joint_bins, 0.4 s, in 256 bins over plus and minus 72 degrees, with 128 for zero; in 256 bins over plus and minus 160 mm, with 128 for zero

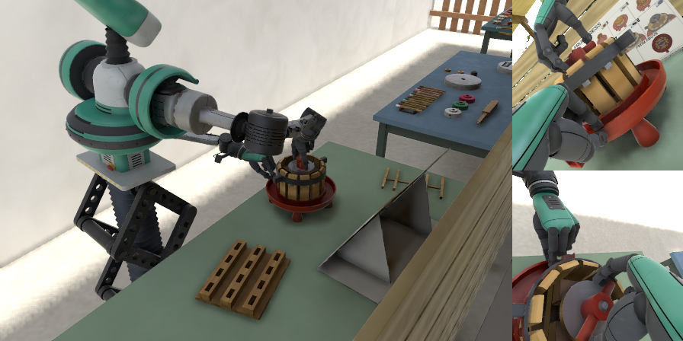R joints 86 85 -102 105 110 -43 -44, 433 -331 937, -1 -1 -100, 62 78 -1, 69, tips 3 4 123, 24 87 125, 12 89 125, -10 40 66, -22 39 60. L joints 33 8 -64 72 101 -21 -75, 419 -212 825, 16 -58 -80, -21 77 -60, 0, tips 15 -43 123, 16 -54 126, 7 -44 64, -10 -41 57, -21 -40 52. Torso joints 324. Base. Camera -599 -1152 1695, 61 61 -52, 69 -72 -3

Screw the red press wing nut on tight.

127 133 128 140 91 137 184 116 126 137 127 128 124 128 129 124 127 128 128 124 129 128 125 128 128 128 128 128 128 128 0 128 128 129 128 128 128 128 127 128 127 127 128 128 127 127 128 128 128 128
